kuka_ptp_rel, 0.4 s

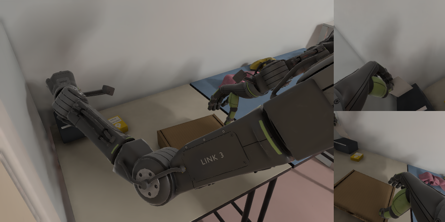R joints 61 19 -92 113 17 -80 112, 427 61 113, 7 37 -93, 99 -13 3, 75, tips 15 2 124, 21 92 125, 4 92 125, -13 92 122, -27 91 108. L joints 36 32 3 61 64 -32 -41, 695 455 193, 64 -3 -77, -77 6 -64, 0, tips 15 -41 123, 21 -54 124, 5 -54 125, -12 -51 121, -28 -52 109. Torso joints 438. Base. Camera -68 534 616, 71 -40 -59, -51 -86 -3

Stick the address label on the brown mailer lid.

R: PTP_REL {A1 -3.24, A2 -0.23, A3 -2.60, A4 -4.15, A5 -4.36, A6 4.21, A7 1.38}
R: GRIP(75.3)
L: PTP_REL {A1 -2.49, A2 3.71, A3 -2.71, A4 6.87, A5 6.07, A6 -12.40, A7 -2.97}
